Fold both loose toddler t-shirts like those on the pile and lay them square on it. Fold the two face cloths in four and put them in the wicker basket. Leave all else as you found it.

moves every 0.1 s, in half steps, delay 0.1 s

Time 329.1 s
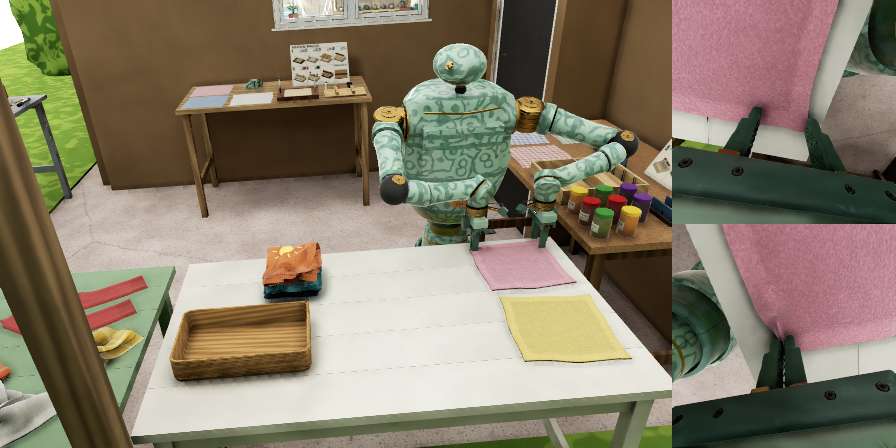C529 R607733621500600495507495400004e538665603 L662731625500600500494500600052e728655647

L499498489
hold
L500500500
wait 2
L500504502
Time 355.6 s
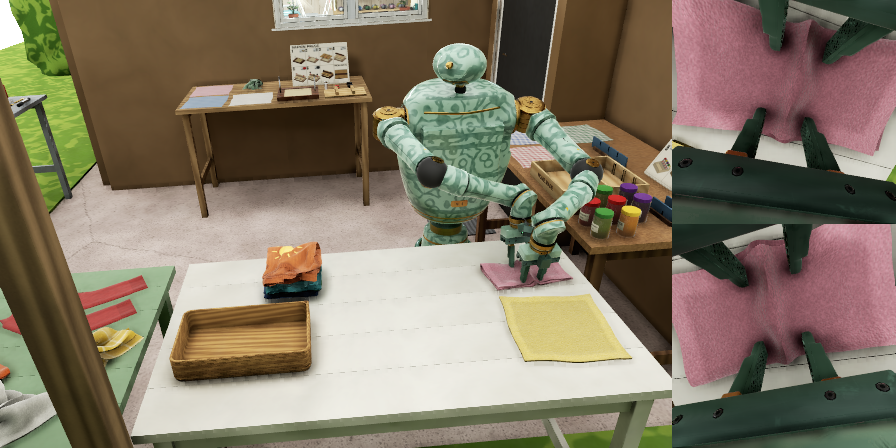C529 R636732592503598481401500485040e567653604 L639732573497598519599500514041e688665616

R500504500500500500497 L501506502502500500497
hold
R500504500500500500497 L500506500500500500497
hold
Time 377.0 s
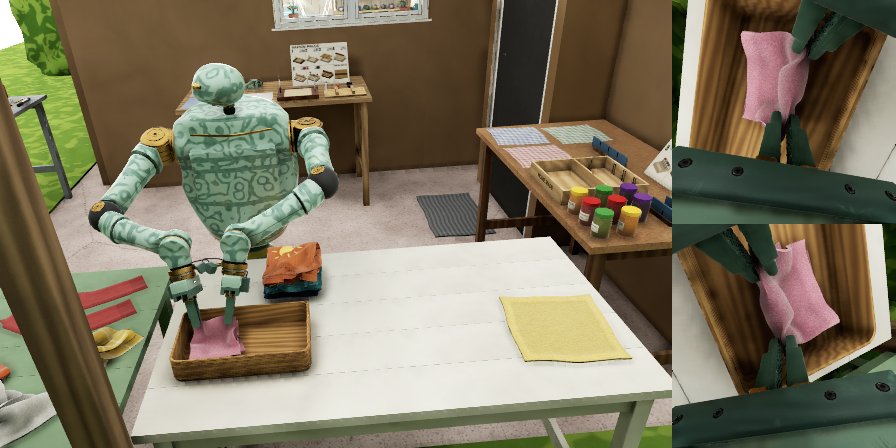C529 R400718518521588457502456410006e327665579 L420718519485588454489544589008e486647581

R500488492476504498500 L502488490474498498500
R500494490476502498500 L502494490474498498500
R501500488476502498500 L500500490476498498500
R499504487476502498500 L501504488478498499500
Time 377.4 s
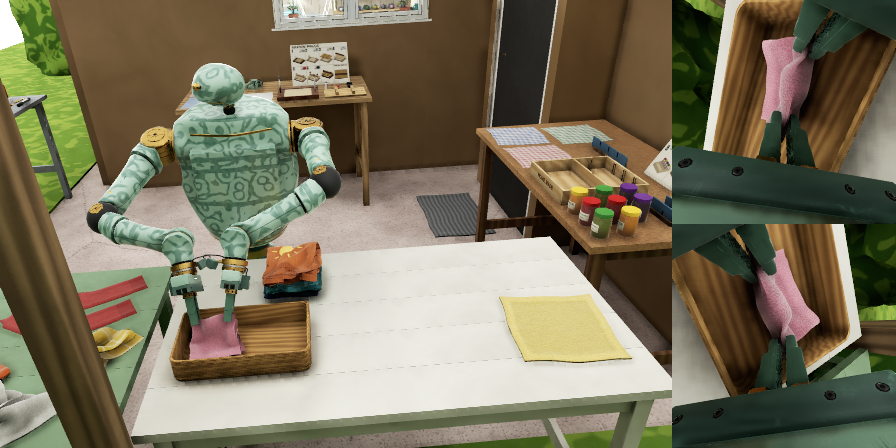C529 R401716515522578442499440420006e325668581 L420716517487578439489560579008e488647581

R498510491480502499500 L500508490482498500500
R500514494485502500500 L500514494485498500500
R501516496 L501516496
R500516498496500499500 L502516499e494506499
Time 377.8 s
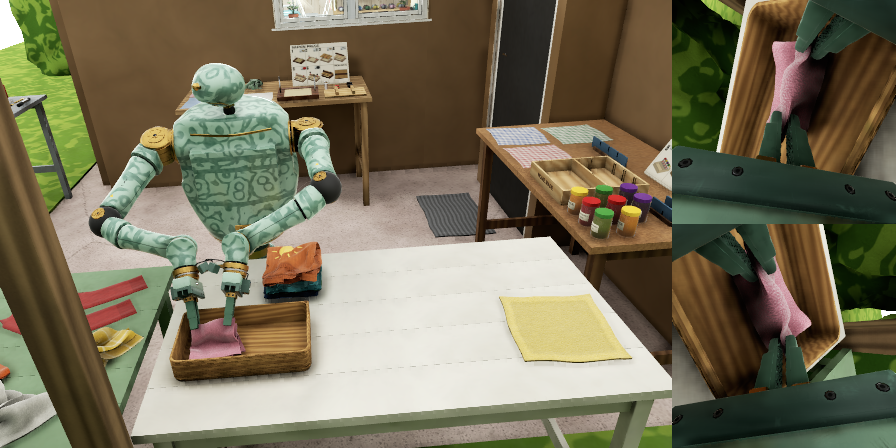C529 R401718513521569431497430429006e324672584 L420718514488569429488570570008e488652582

R500510500 L500508500498500500500
hold
hold
hold
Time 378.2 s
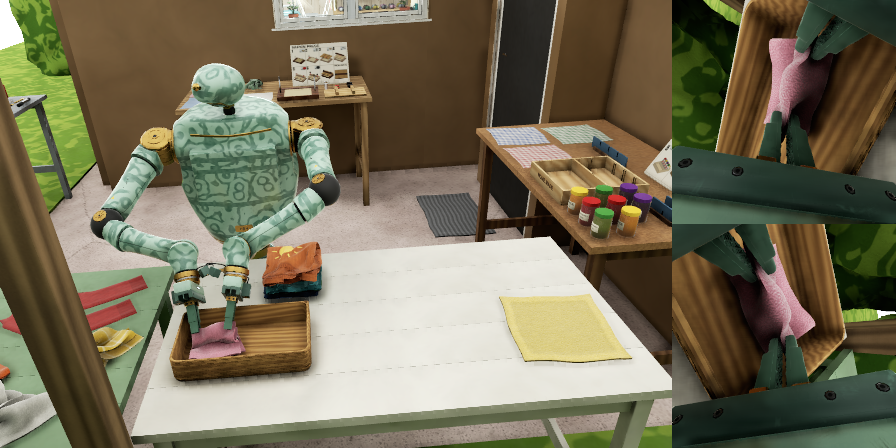C529 R401720513522568430497429430006e325674584 L420720514488568428488571569008e487653582

R500484498 L501484496
R501468494 L502468492
R503454488e499472487 L501454488
R502446484 L501448486
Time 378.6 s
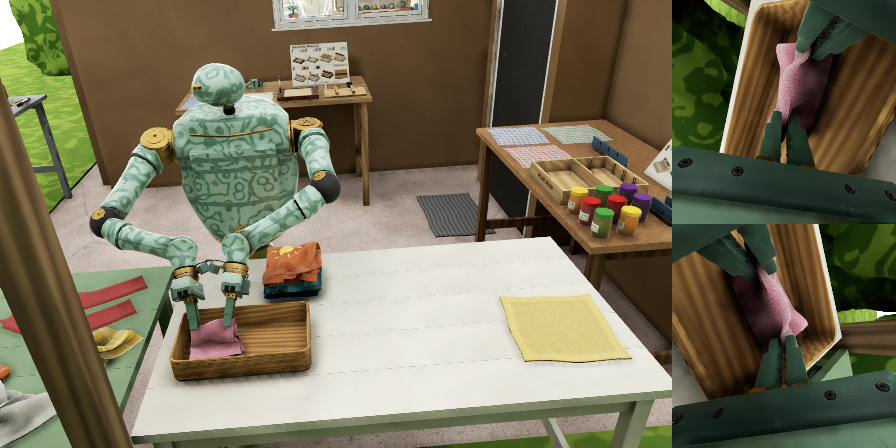C529 R401716512522568430497429430006e324672583 L421716513488568428488571569008e487651581

R500444482 L502446484
R500446482 L501444480
R503444478 L501444478
R502444476 L502444476
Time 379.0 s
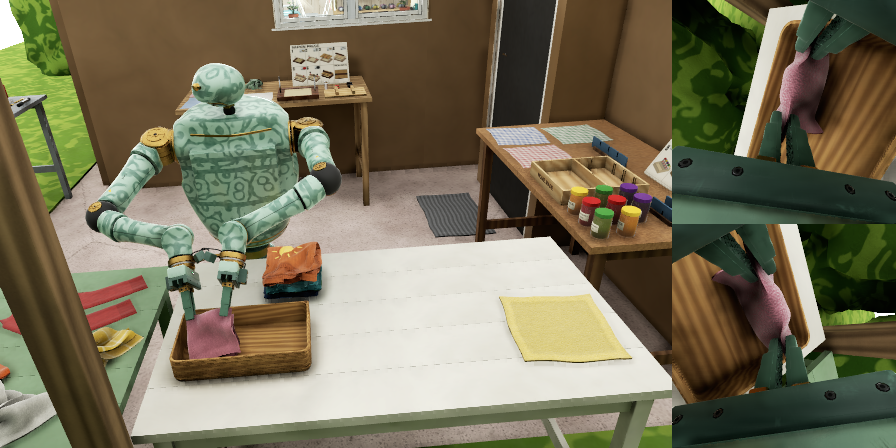C529 R401704508522568430497429430006e325666580 L421704509488568428488571569008e488644581

R503448472 L503446472
R503450470 L501452469e490470498
R502456466 L502456466
R501460461498500500500 L501460461498500501500
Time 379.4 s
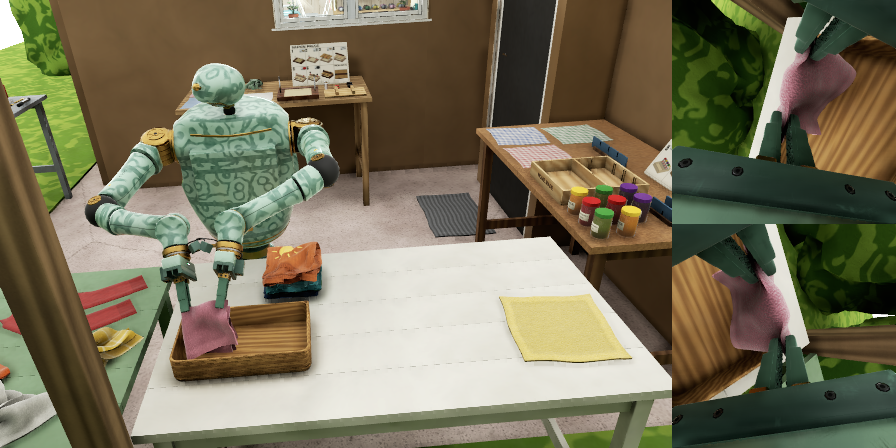C529 R402693501521568430497429430006e327660577 L422693502488568428488571569008e487638580

R503464455 L503464455
R504470450496500499500 L504468450496500499500
R504480450 L504478450496500499500
R503490447 L505490448
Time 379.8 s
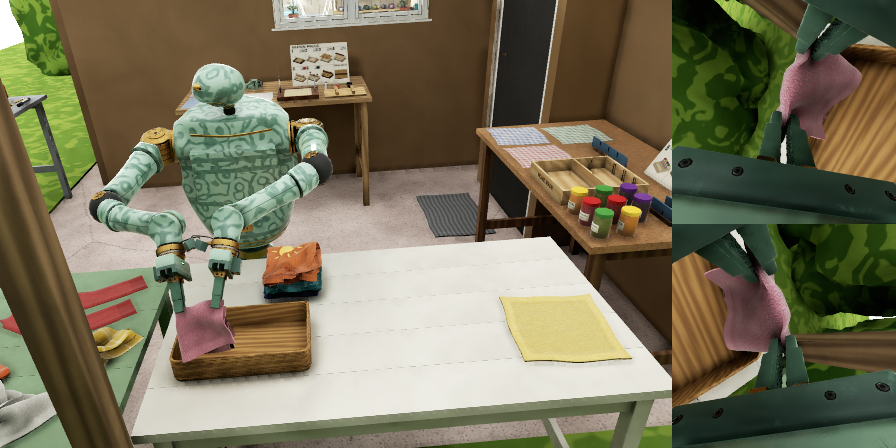C529 R403686490522567429497428431006e333655574 L422686491488567427488572568008e482635580

R503496445496500499500 L503496445496500501500
R503500447 L503500447
R502502459 L502500457496500499500
R501502471 L501502471
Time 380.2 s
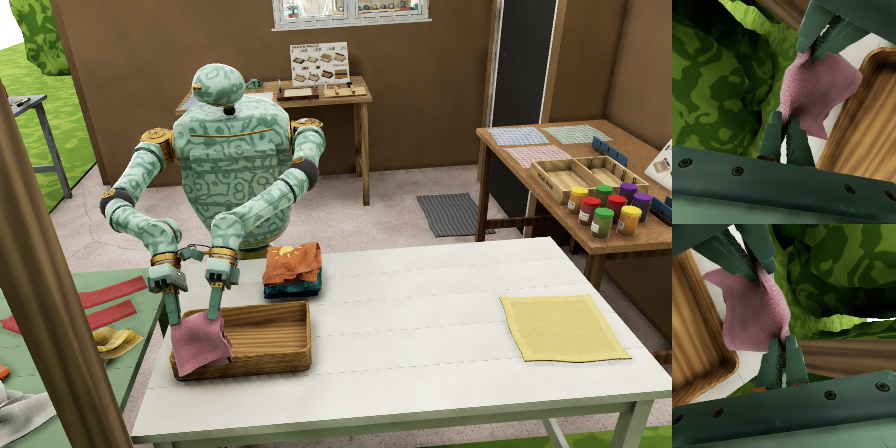C529 R403686478522566428497427432006e342653572 L423686479488566426488573567008e473639579

L501500486
R500498498
R500498500498500501500
hold
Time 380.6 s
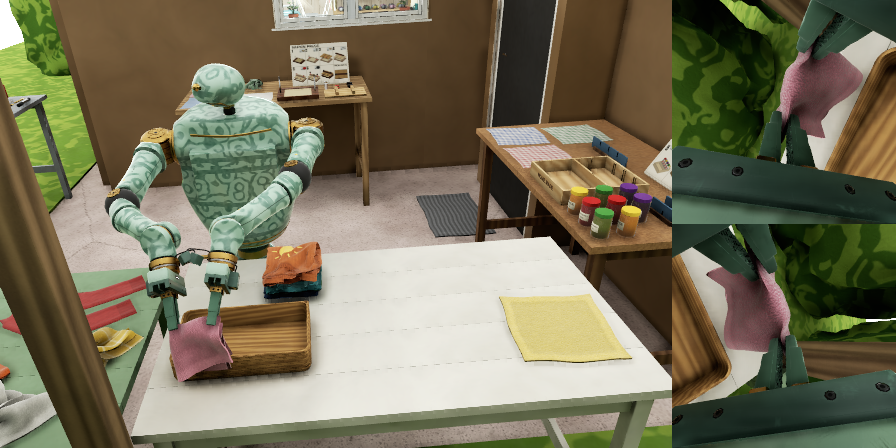C529 R404686475522566428497427432006e346653572 L423686477488566425488574567008e467641579

hold
hold
hold
hold
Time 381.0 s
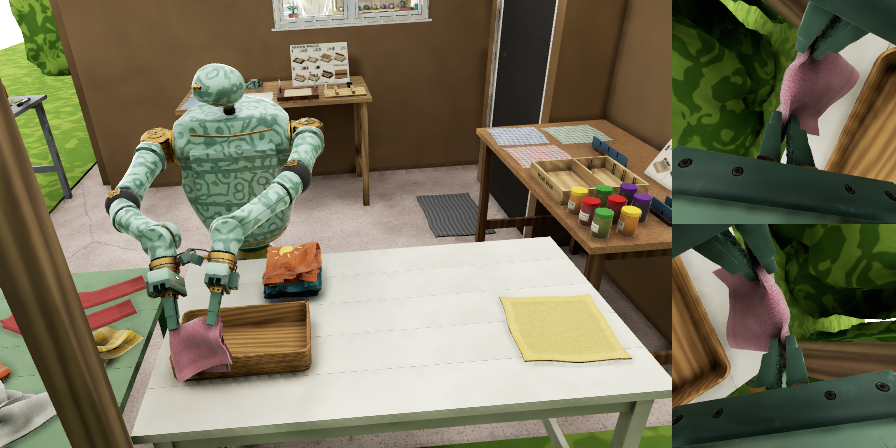C529 R404686475522565428497426433006e346653572 L423686477488565425488574567008e467641579

hold
hold
hold
R500498502
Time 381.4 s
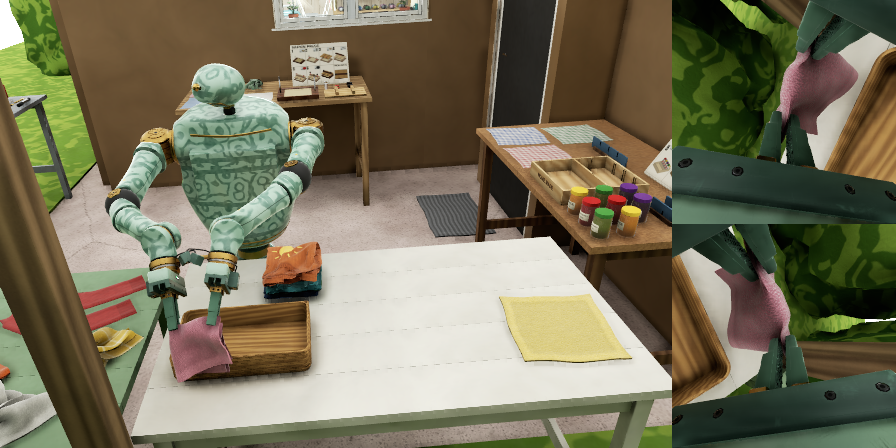C529 R404686475522565428497426433006e346653572 L423686477488565425488574567008e467641579

hold
hold
hold
hold
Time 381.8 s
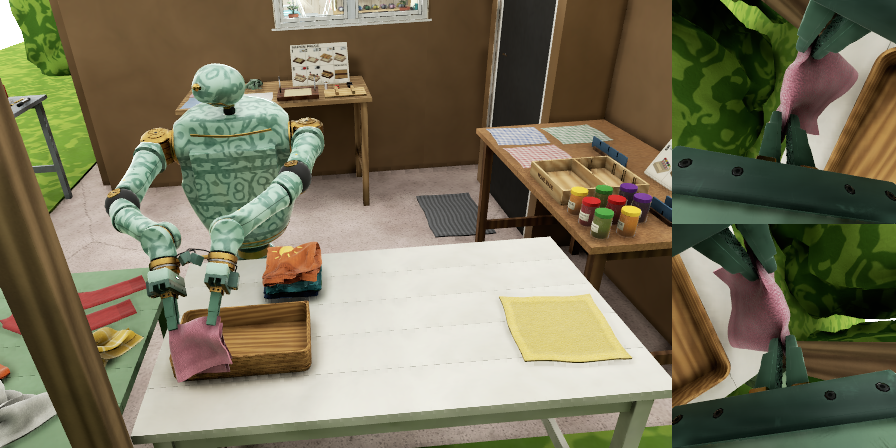C529 R403686475522565428497426433006e346653572 L423686477488565425488574567008e467641579

hold
hold
R500510498 L499510498
R499524496 L500522494
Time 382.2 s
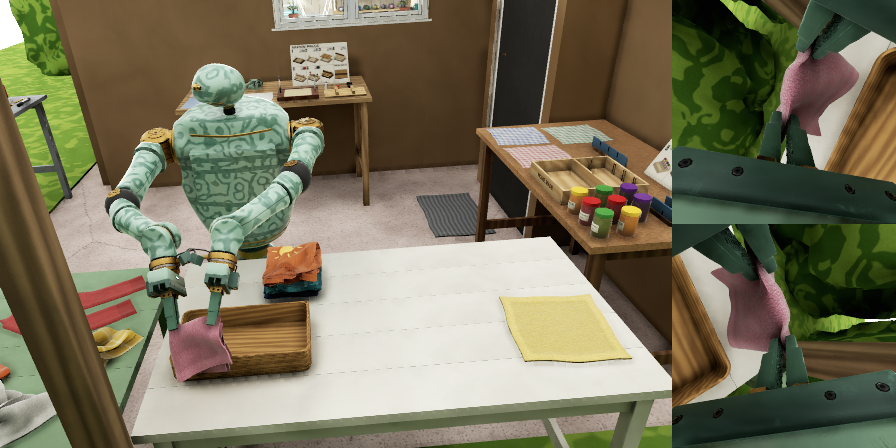C529 R404686475522565428497426433006e346653572 L423686476488565425488574566008e467641579

R499534496 L500534494
R499538498498502500500 L501538496
R499540504e501514504 L499538504496500501500
R500538510496500499500 L498536510
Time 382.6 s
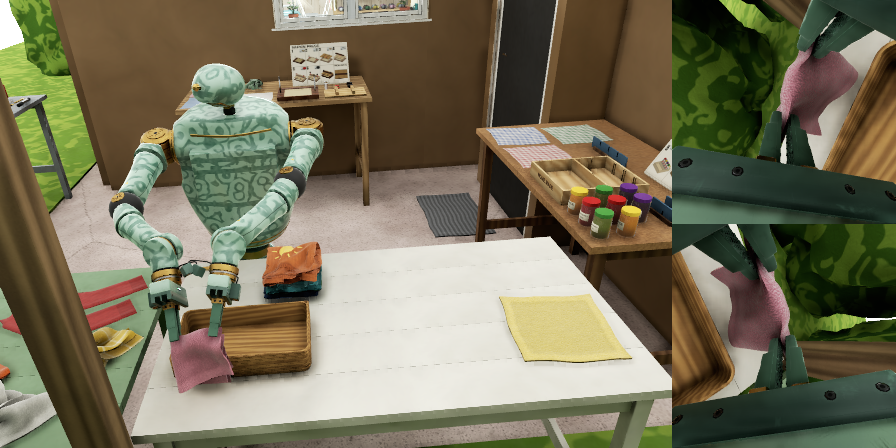C529 R403694474521565427497426433006e348656572 L423694475488565425488574566008e463646580

R500534518494500499500 L500536516496498499500
R498534526 L498536524496498499500e527502499
R497530528496500499500 L497532530496500501500
R498530533 L498528533
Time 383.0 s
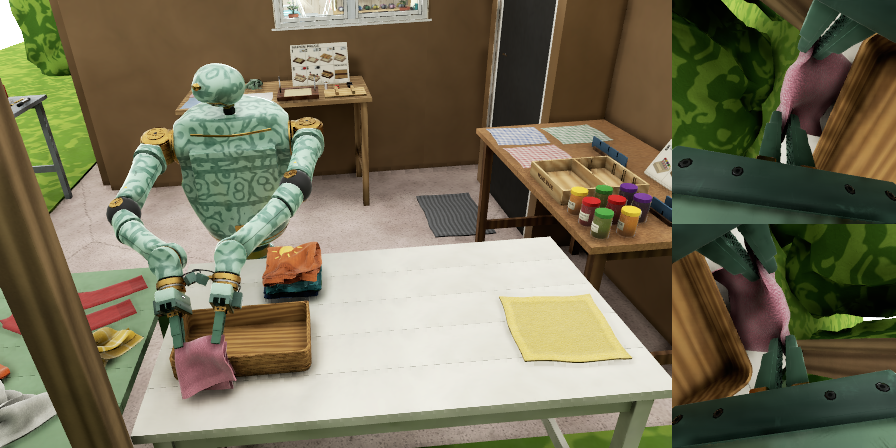C529 R403702479522563426496424435006e344660574 L423703480489563423488576564008e467648580

R500526535 L500526535498500500500
R497524536 L497524536
R497524536 L497522538
R497524536 L497524538
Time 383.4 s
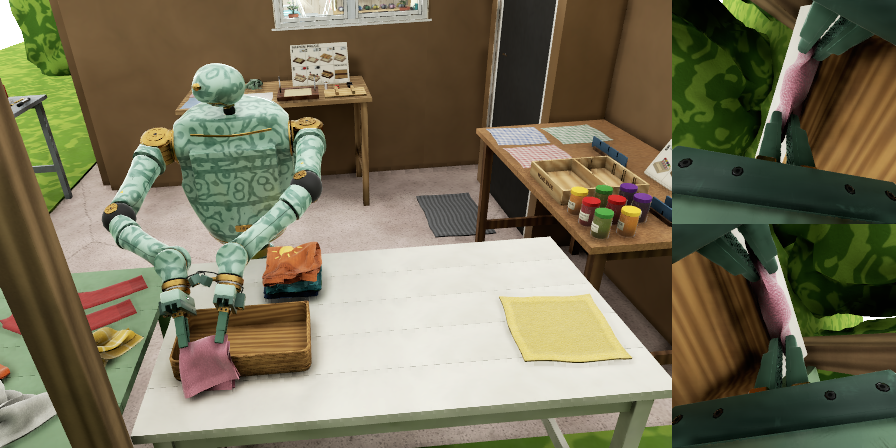C529 R403708486522563425496424435006e338666576 L422708487488562423488576563008e474649580

R499526537 L497526536
R497526536502500500500 L498528534502500500500
R498528534504500501500 L498528534
R498528534 L498528534504500501500
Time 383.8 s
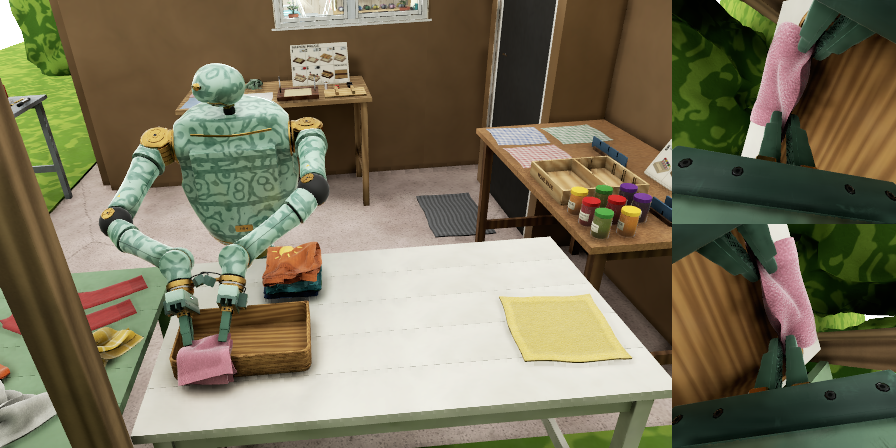C529 R402714494522563426496425435006e334670579 L422714495488563423487576564008e479652580

R498528534504500501500 L498528534504500499500
R499528537506500501500 L497526536506502500500
R499526539508500502500e486504507 L496526540510502500500e510500500
R499522539512498501500 L499522539512500501500
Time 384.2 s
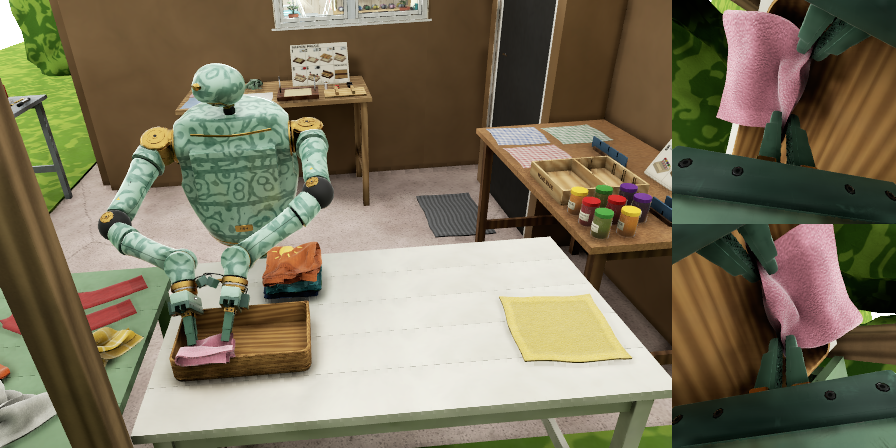C529 R402721502521566428497427432006e331674582 L421721503488566426488573567008e482655581

R498514533512498501500 L498518533510500500500
R498512524508500500500 L498512524508502500500
R499506512 L499508514
hold
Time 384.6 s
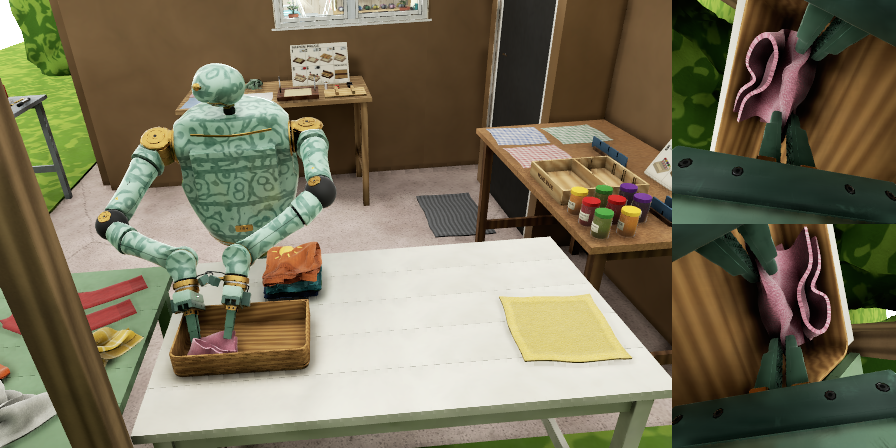C529 R401724508521571433497432427006e328674583 L421724509487571431488568572008e484655581

hold
hold
hold
hold
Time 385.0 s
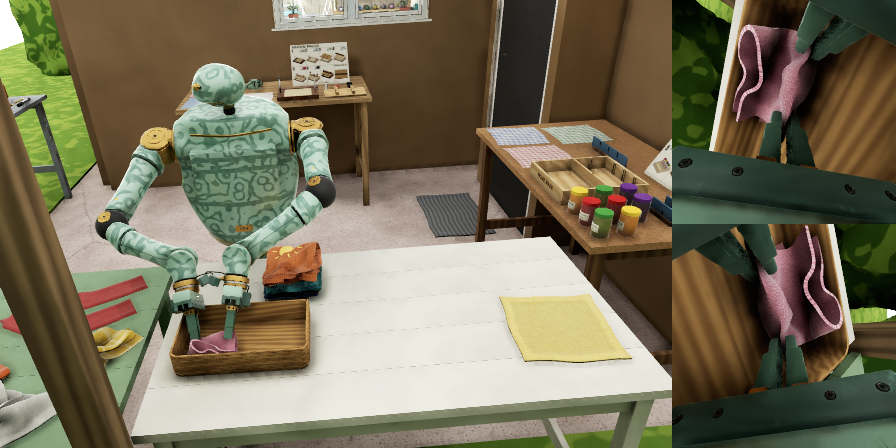C529 R401724508521571433497432427006e328674583 L421724509487571431488568572008e484654581

hold
R502498500502500500500
hold
R500498500508498500500 L500498500506500501500
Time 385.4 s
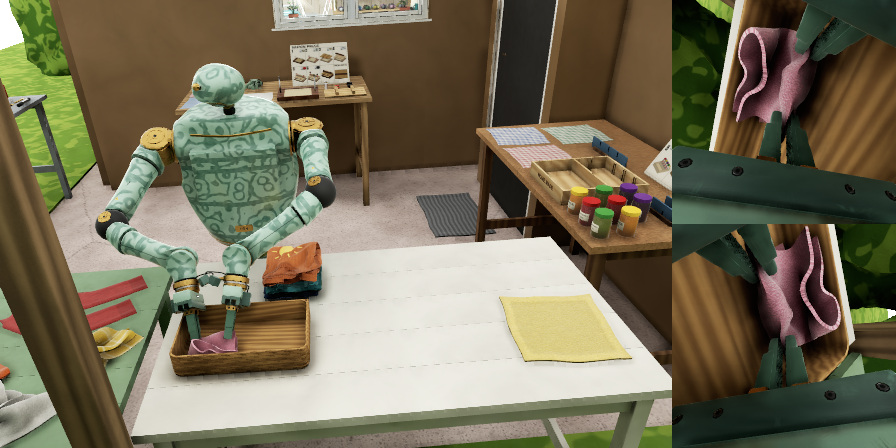C529 R401724508521571433497432427006e329674583 L421724509487571431488568572008e484654581

R498498500518498500500 L500498500516500502500
R500496500524498502500 L500494500522502501500
R502494500526496502500 L500494502526502502500
R501494502526496502500 L502494500526502502500
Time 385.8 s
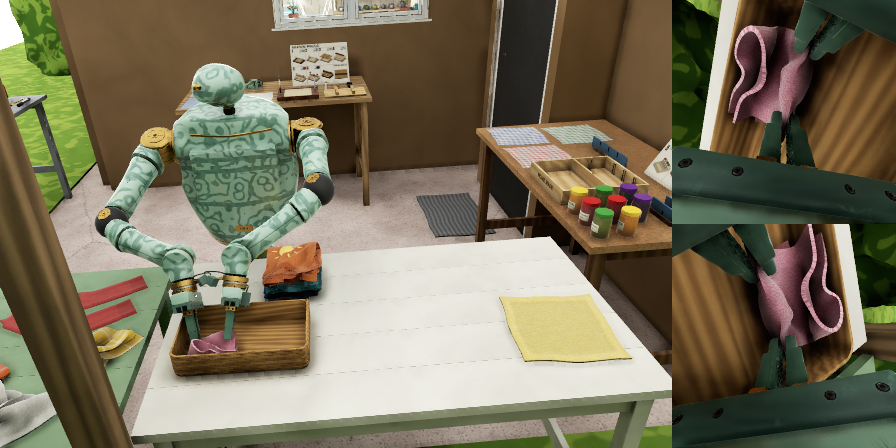C529 R401724508522580444499443418006e330671581 L421724509486579441488558581008e483652581

R500496502524496502500 L500494500525502500500
R500496502516498502500 L498496501516502500500
hold
R500498500502500500500 L501500502502500500500
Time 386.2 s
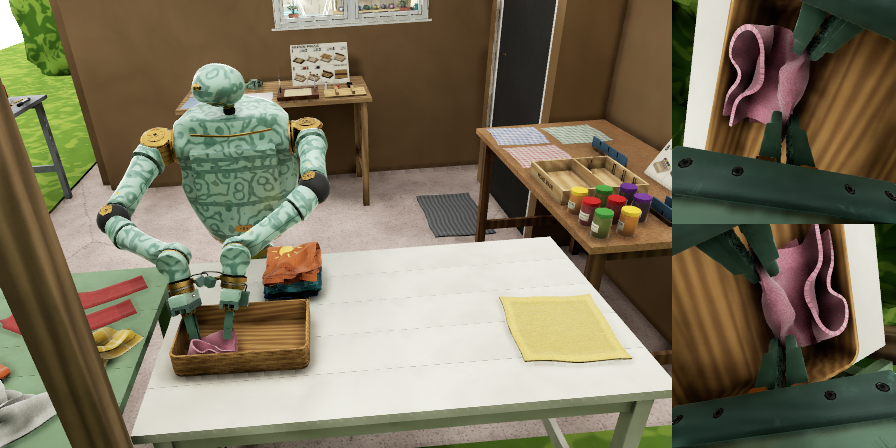C529 R401723508521587457502455411006e334667578 L421723509485587453489546588008e480650580

hold
hold
R500500510502500500500 L500498508502502500500
R499500520504502501500 L500500516504502501500
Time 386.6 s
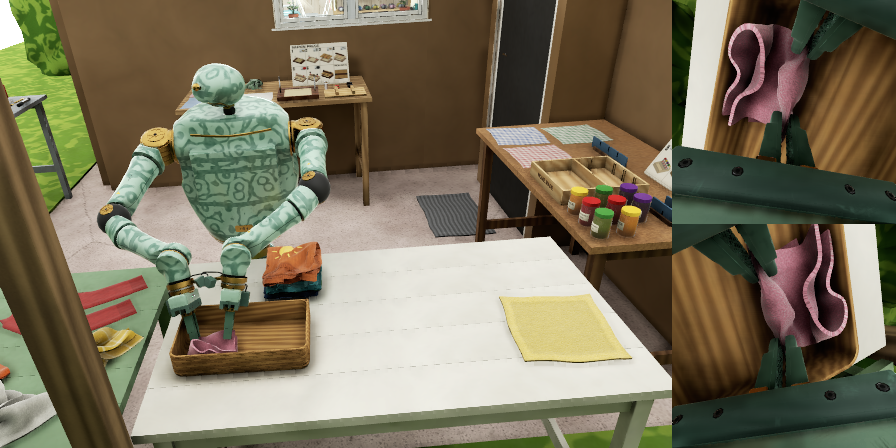C529 R401723508521588457502456410006e334667578 L421723510485587454489545589008e480650580

R500502527504502499500 L501500523506504500500
R499504531506502500500 L499502529508504500500
R498502533508500500500 L498502533508504500500e510490500
R498502534508500500500 L498502533508502500500
